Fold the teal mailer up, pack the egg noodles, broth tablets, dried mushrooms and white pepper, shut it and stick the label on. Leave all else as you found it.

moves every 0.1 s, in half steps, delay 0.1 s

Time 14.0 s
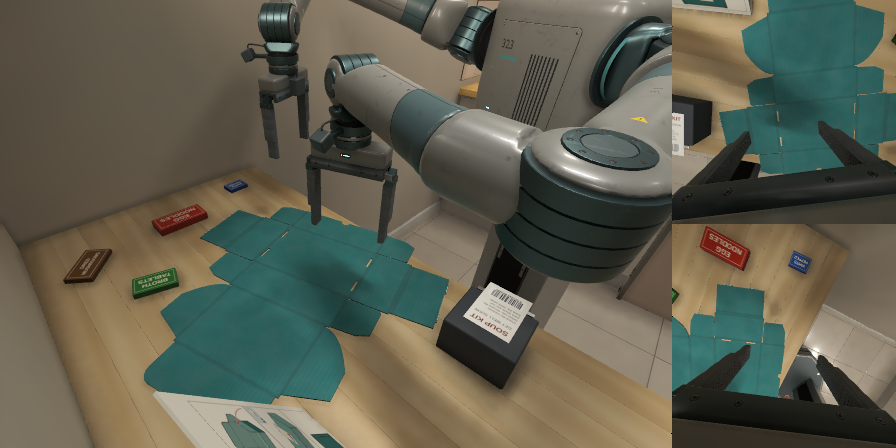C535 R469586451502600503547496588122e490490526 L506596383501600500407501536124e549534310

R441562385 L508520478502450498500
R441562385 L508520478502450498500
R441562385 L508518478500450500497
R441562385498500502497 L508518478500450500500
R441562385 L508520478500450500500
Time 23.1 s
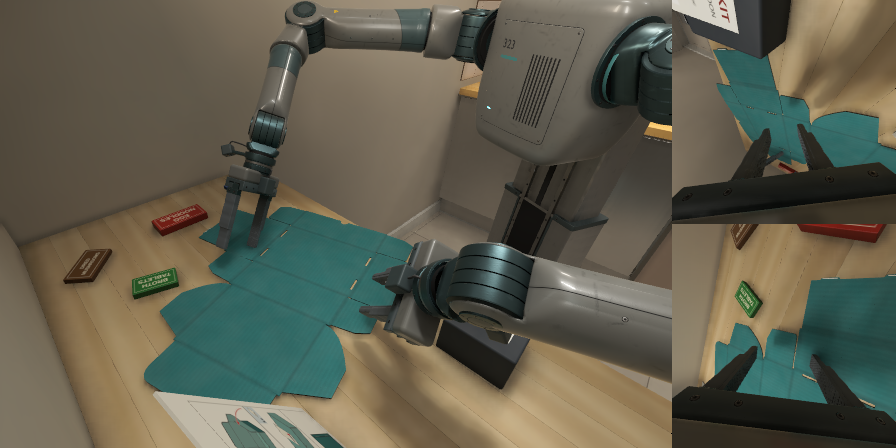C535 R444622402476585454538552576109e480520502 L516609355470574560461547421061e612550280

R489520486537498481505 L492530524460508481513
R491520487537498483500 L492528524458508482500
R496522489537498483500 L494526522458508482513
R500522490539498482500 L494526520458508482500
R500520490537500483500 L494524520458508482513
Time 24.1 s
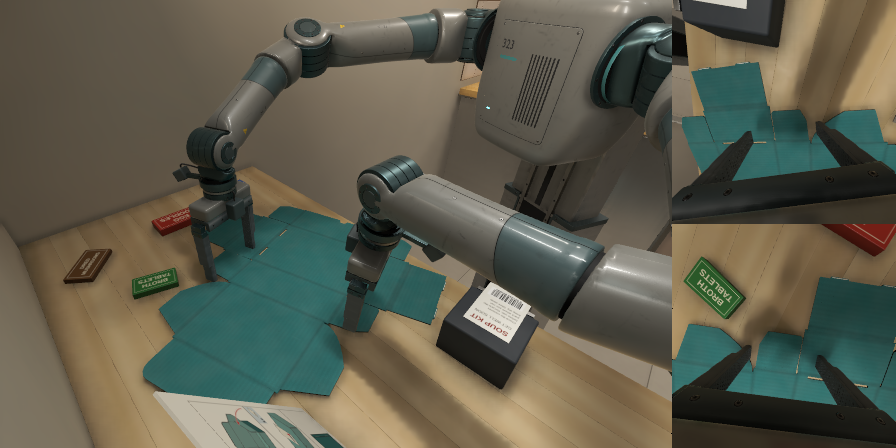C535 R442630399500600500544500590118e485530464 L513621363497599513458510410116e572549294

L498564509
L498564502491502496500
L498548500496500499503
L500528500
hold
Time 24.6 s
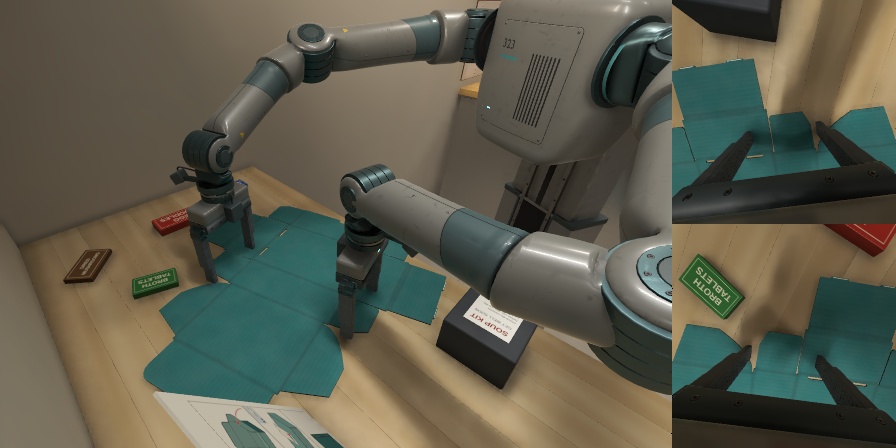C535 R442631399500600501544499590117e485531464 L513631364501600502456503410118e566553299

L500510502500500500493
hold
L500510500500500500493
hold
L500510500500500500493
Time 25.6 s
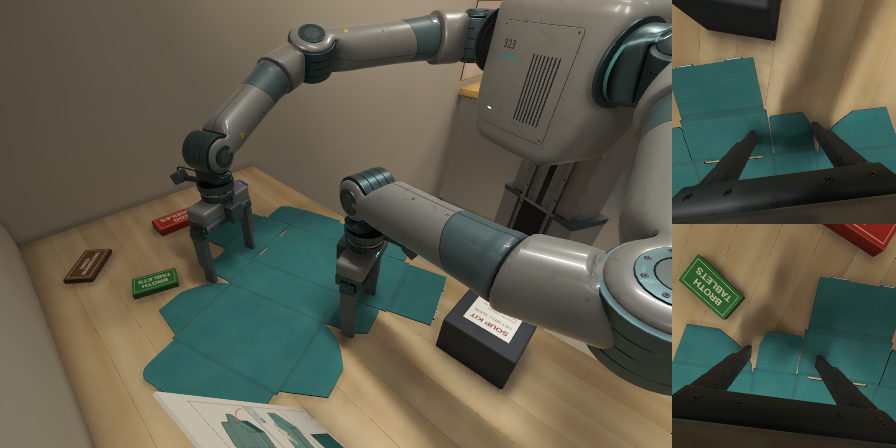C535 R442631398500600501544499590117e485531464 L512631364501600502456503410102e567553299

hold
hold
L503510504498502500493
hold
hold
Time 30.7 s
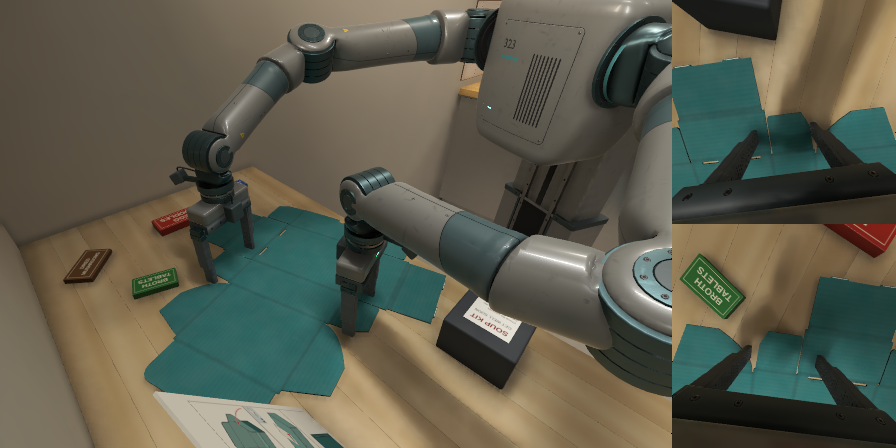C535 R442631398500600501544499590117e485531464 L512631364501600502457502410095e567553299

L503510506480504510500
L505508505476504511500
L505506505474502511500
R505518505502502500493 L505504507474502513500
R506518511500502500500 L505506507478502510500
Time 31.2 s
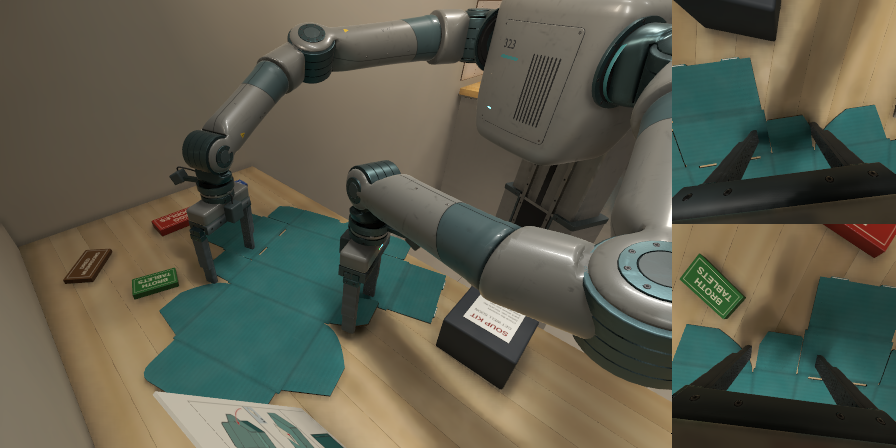C535 R442631398500600501544499590117e485531464 L512629364496600492457491410095e563552301

R510518520500502500493 L505510505
R512520522
R512522522502502498493
R510522519
R506520509500500500493 L504516501494502501492
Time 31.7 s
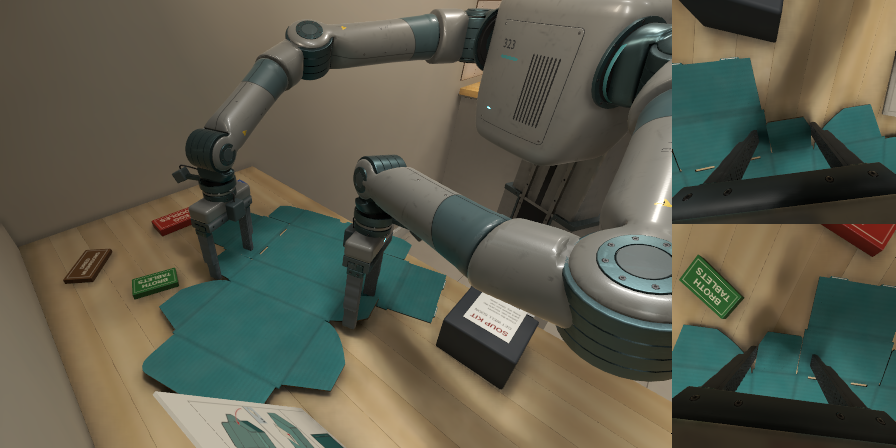C535 R442631400500600500544500590098e484530466 L513629365493599486457484411094e562552303

hold
R505520507498500500493
hold
hold
hold
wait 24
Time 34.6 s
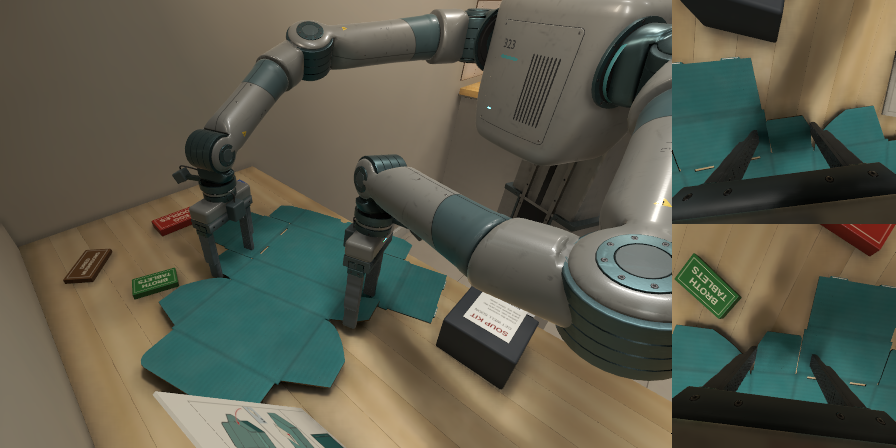C535 R442631400500600501544499590098e484530466 L513629365493599487457485411094e562552302

R504512509485502507500 L505510505483502507500
R504506509472502513500 L506504509472504512500
R504500511459502520500 L506498511461504518500
R507498513457502520500 L507496513460504516511
R507502513466502515500 L505494507477504508500
L508492500496504499500
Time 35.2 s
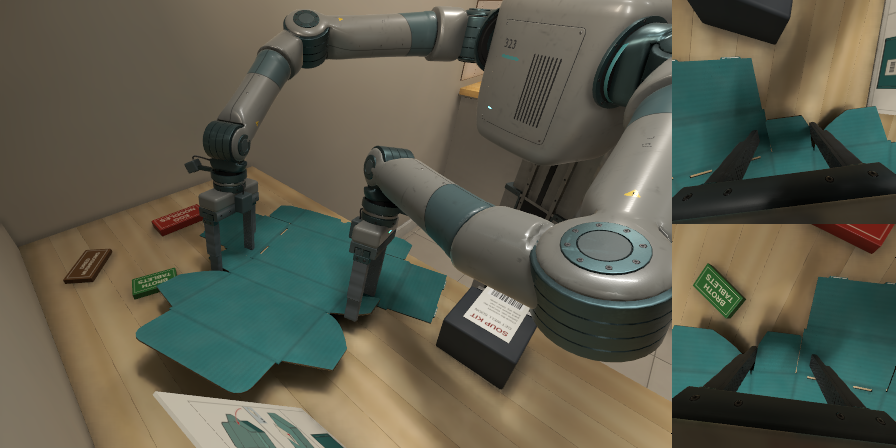C535 R443628400490598484544519588096e481524482 L513626365485594470459466415101e555552309

R505514507488502502492 L532492486504502497500
L561488470
R503516506 L586484459
R503514507493502503500 L587480457502500500493
R504510509481500510500e495502540 L561480470515500501500
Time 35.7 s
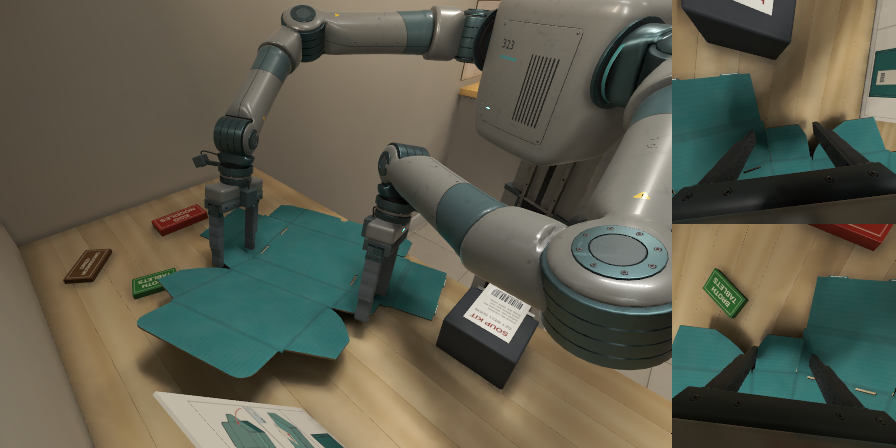C535 R443627401489597479544524587094e480523485 L521624361485594471458467415104e563551301

R505504513468500516500e496498574 L527482483527498503493
R507498517457500520500e496498598 L499482494538498505493
R508496521451500522500 L486482501544498506493
R510498522451498522500 L480480502546498507493
R511500524453498521493 L478478500547498509493
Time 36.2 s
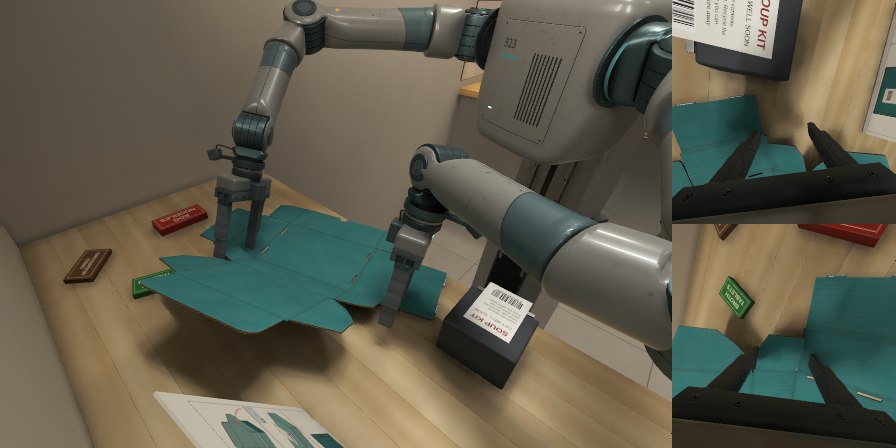C535 R444624402478589460541546579091e480521501 L526620358482598490459484410083e580548290

R510506520466498515500 L478478500547496509493e595484453
R509512517479498508493 L478476500547496509493e590484460
L478476500549496509493
R506518509498498500493 L480474500549498511493
L482474499549498511493
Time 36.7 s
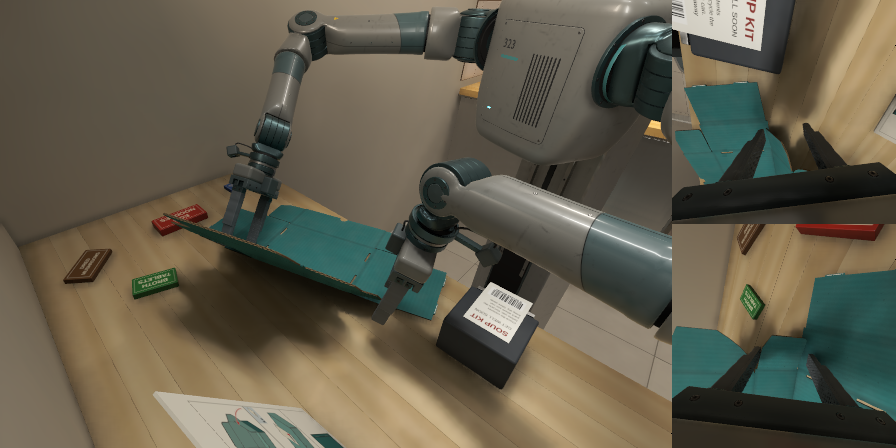C535 R444622404471578444536563569082e481528513 L522616358477595521462511408065e597545282

R508518509500498500493 L480472500547496511493
L480472500547496509493
R505514507500498500493 L480470500547496509493
L479470498547496509493
R505514507500498500493 L481472496545496510493
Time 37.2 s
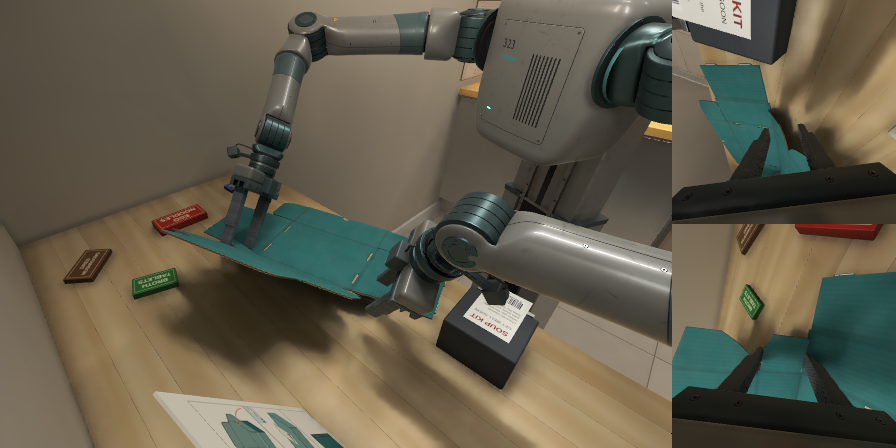C535 R444623404471578444536563569075e481528514 L518611358471582549462537415048e610546279

L485478497532498508493
L490488500520498506493
L494492503509500502494
hold
L500498502500500500500
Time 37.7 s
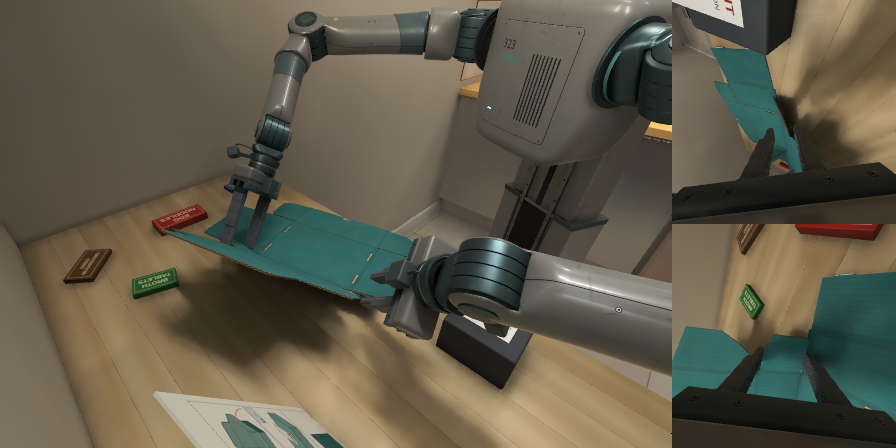C535 R444623404471578444536563569075e481528514 L516608357467571562461550423035e614547279

hold
L501502504500498500500
L496512511509496492500
L492522520517492484500
L487530527526490477500
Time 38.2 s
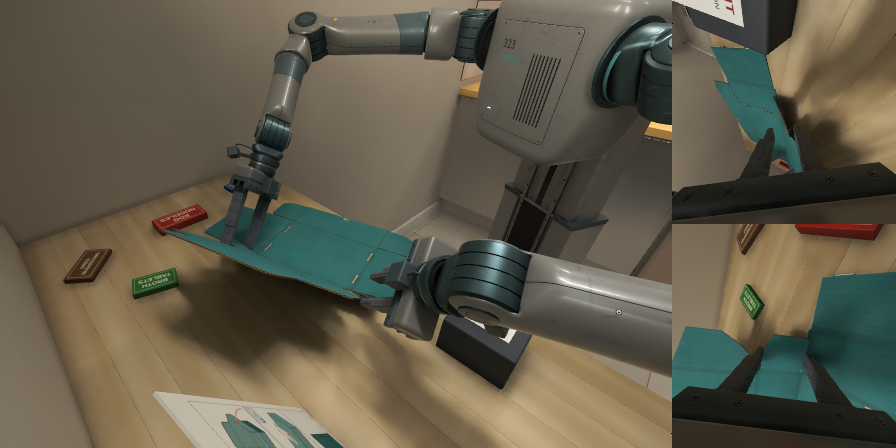C535 R444623404471578444536563569075e481528514 L516609357468570563463552423035e613548279

L484536532528490474500
L483540538523490479500
L480544545516494487500e457536518
L479546553509496492500
L480546555
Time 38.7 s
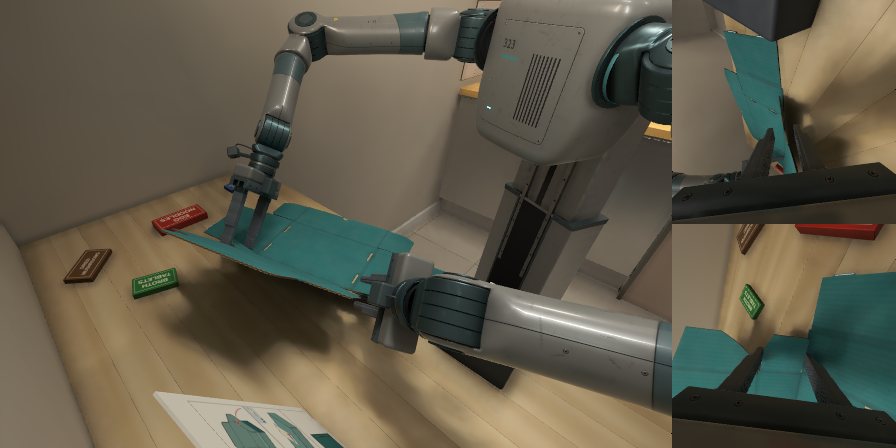C535 R444623404471578444536563569075e481528514 L512617364473564572475568431035e606555283

L484534544
hold
hold
L501502504500500500483
hold
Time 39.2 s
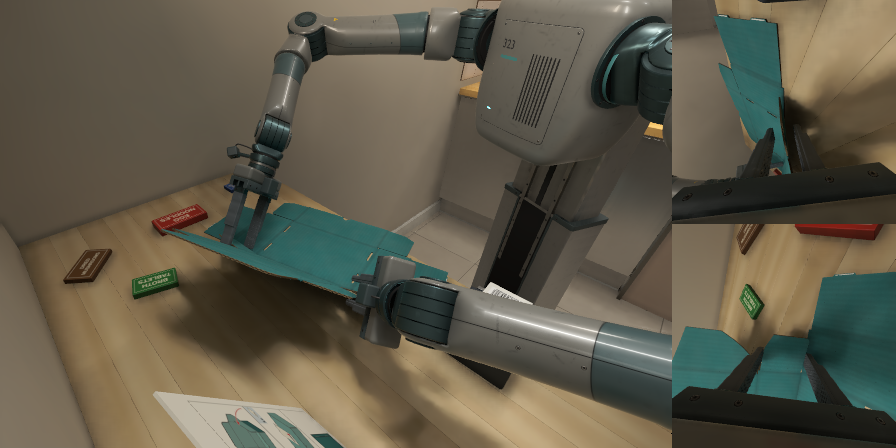C535 R444623404471578444536563569075e481528514 L510622370473563573477569431035e602558284

hold
hold
L501500504500500500481
hold
hold
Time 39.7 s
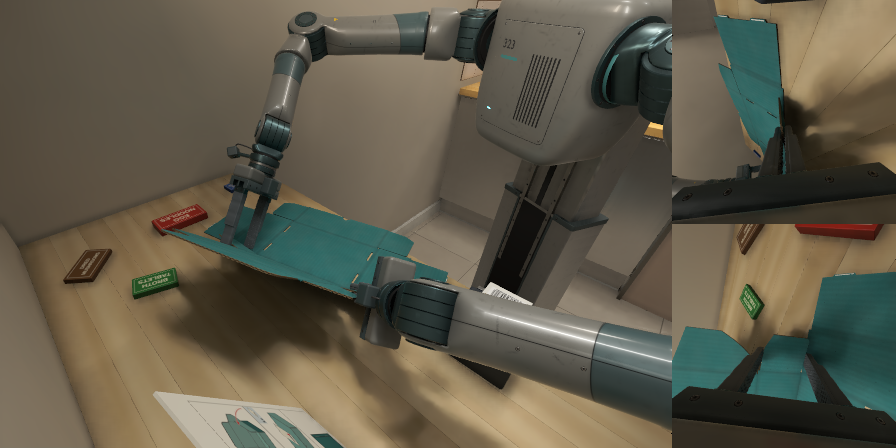C535 R444623404471578444536563569075e481528514 L510622370473563573476569432002e602559285

L499498504
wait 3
R502498498500500500518
R491484496
R459478510
R423476533e498472498
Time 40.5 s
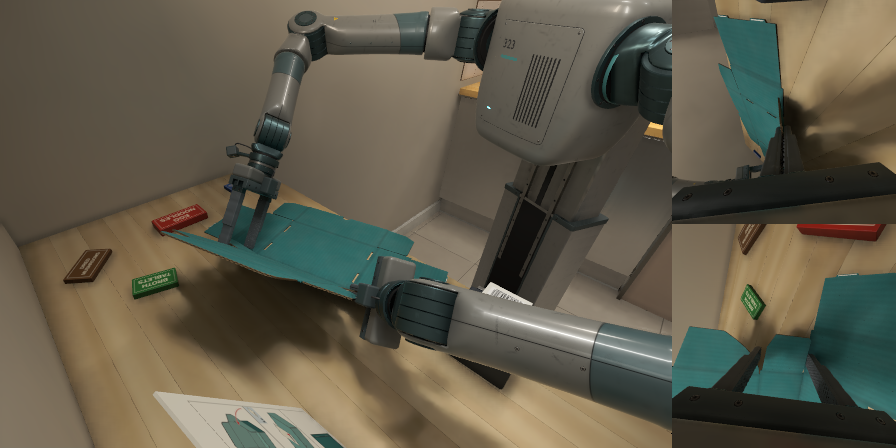C535 R444622404472578445536562570085e481526513 L510622370474563573477570432002e602559285

R388474554e500484508
R380476566498502500500 L506498499496502501500
R411470570502506498500 L496496499487508507500
R455466574507514493507 L489494496476516515500
R505470580513522485500 L483492495467522520500
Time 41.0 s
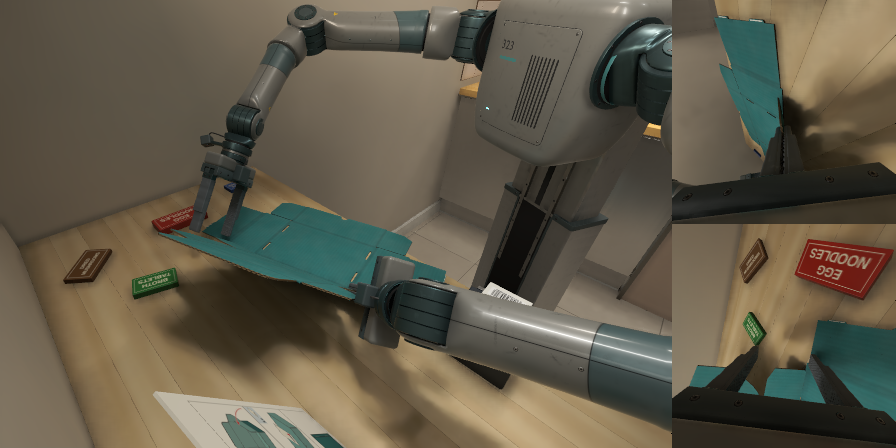C535 R425618414472579445538561569093e482523517 L509622370473564572475568431002e601558285

R543482587519530480505 L479492496464524525500
R567492593522534477500e513462544 L477492496462526527500
R575496596522536475504e514480550 L477494496462526527500
R580498597524536475500e516484554 L477494496462526527500
R580496599521536474504e514480544 L477494498462526527500
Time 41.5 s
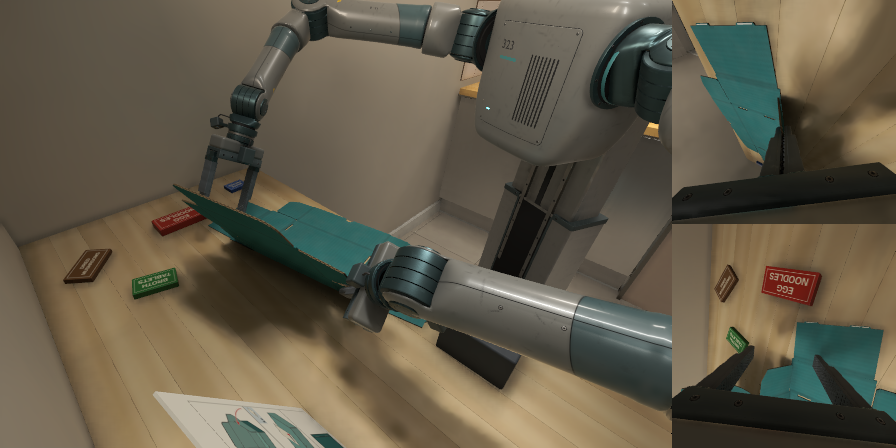C535 R433615431474588461559547566108e484515526 L505620369473574561453545424002e595554285

R581496596523536473500 L479494498465526529500
R583496596523536473504 L482496499465528529500
R583496596523536473500 L481496497467528529500
R585496596523536473505e516498542 L482496499467528531500
R583496596523536473500e516504542 L480498500469526530500
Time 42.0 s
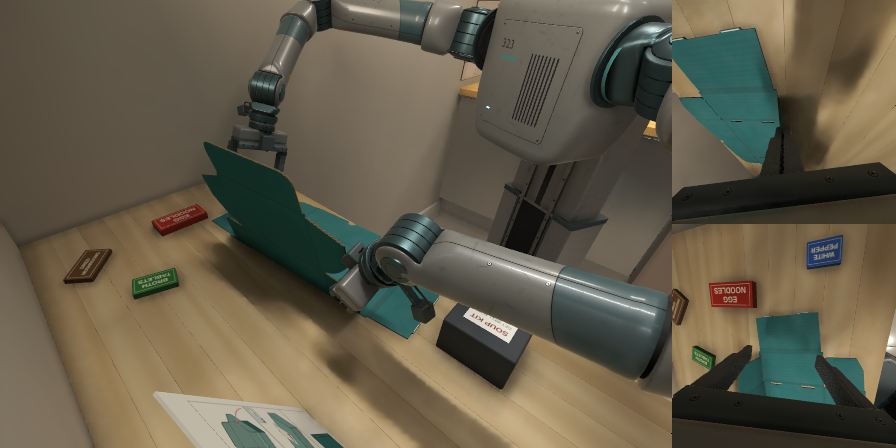C535 R449615449483596480580526554121e488510535 L500620369467580550433517427002e591552286

R585494596523536473504e515504536 L480498502469526532500
R585494596523536473500e517492535 L480498502470526534500
R582494590524534475500 L482500501470524536500
R561494566517524481500 L484500501473524538500
R538496538 L484502501473522538500e502508502
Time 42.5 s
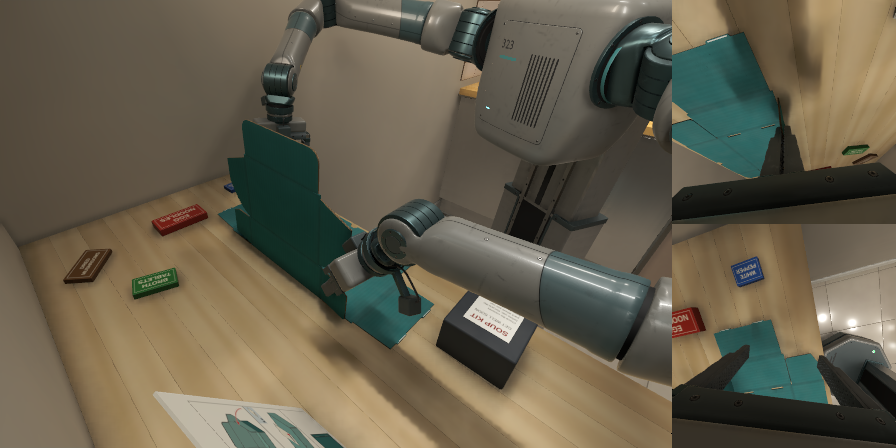C535 R464614467497600497593504536125e492509543 L496620369457581540421488440002e589552287

L484502501475522539500e507512503
L482504501475522539500e511518502
L482504501477524541500
R502498502502500500500 L482506501477524541500
L484506499480522543500
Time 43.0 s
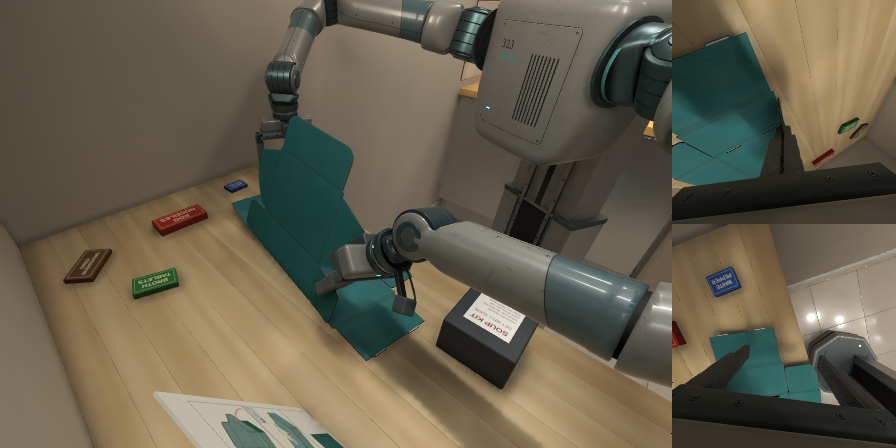C535 R467614470500600500595500532125e492509543 L493620369443575534420459456002e591556287

L484508501482522542500
L486508503482520542500
L490510502482516544500
L496508503485512539500e548568515
L501508504488508535500e555578520
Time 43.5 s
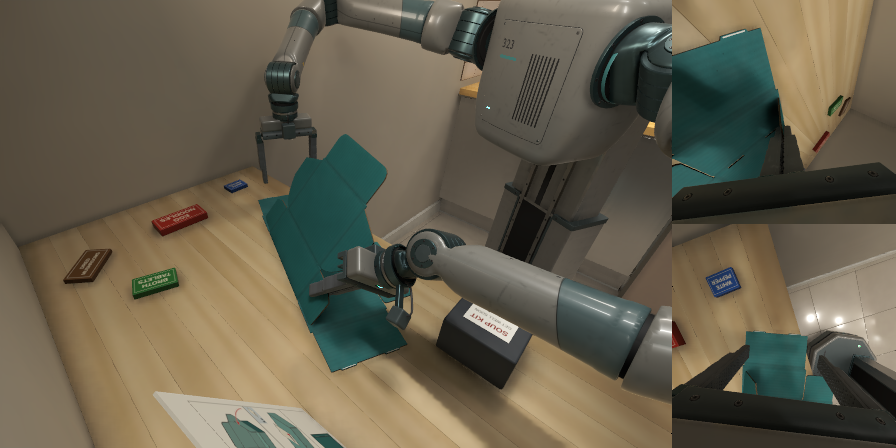C535 R467613471500600500595500532125e492509543 L490622369429561534430433474002e598565288

L503506506490506530500e565596532
L502506502493504526500e566598538
L502504500496502519500
hold
hold
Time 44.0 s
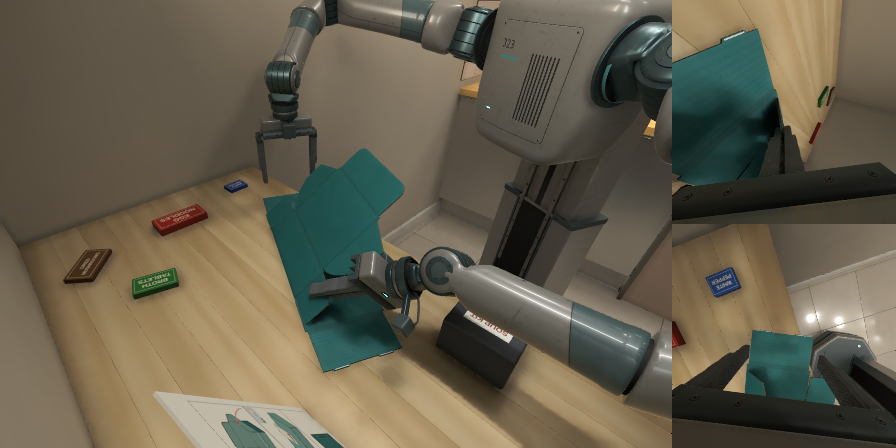C535 R467613471500600500595500532125e492509543 L490623370421552534441422481004e608578293

hold
hold
hold
R502498500
hold
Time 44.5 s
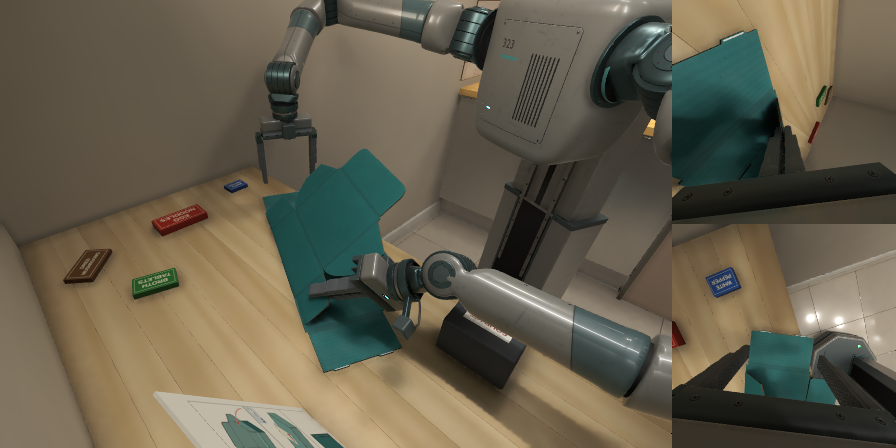C535 R467614471500600500595500532125e492509543 L490623370421551534442421481004e608579293

R502500498
hold
hold
hold
R502498500
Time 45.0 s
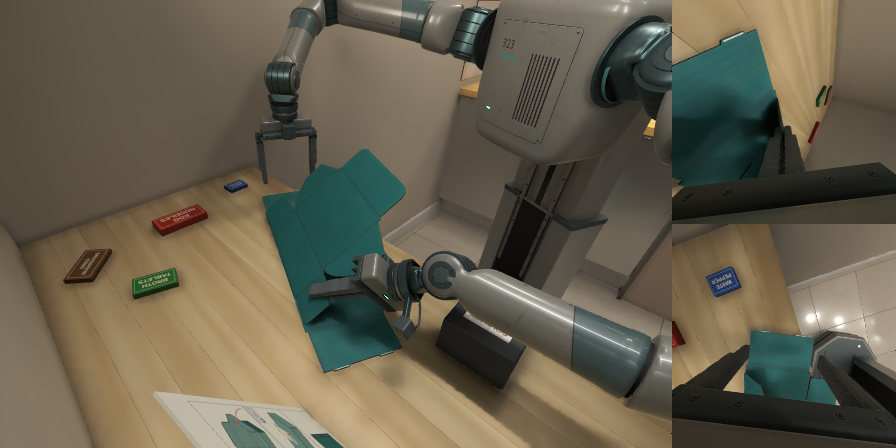C535 R467614470500600500595500532125e491509543 L490623370421550534442421481004e608579293

hold
hold
hold
hold
hold
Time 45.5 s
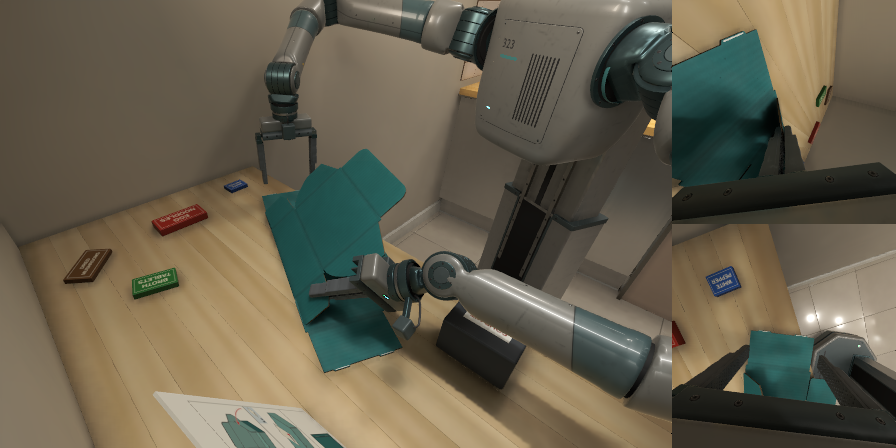C535 R467614470500600500595500532125e491509542 L490623370421550534442421481004e608579293

hold
hold
hold
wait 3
L497500496504498491500e488498500
L495496495508498478500e471482495
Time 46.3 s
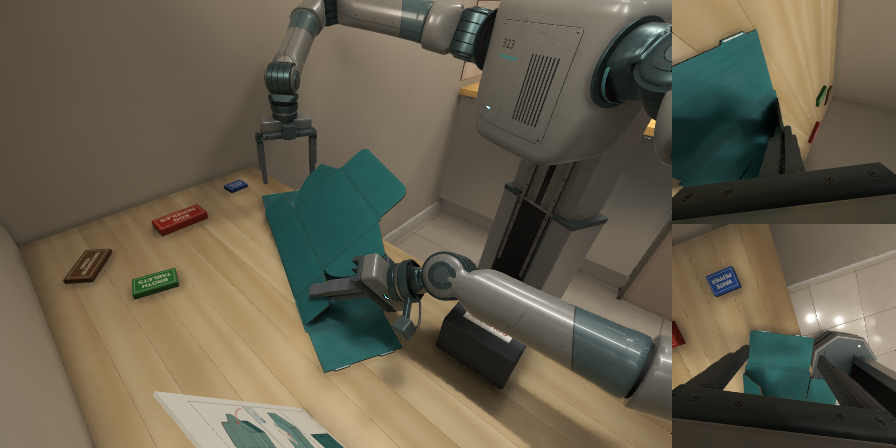C535 R467614470500600500595500532125e491509542 L490623370421551534441422481004e608578293

L493492493512498465500
L491488496515500461500
L493488495515500459500
L495488495516502456500
L495490493514500457500
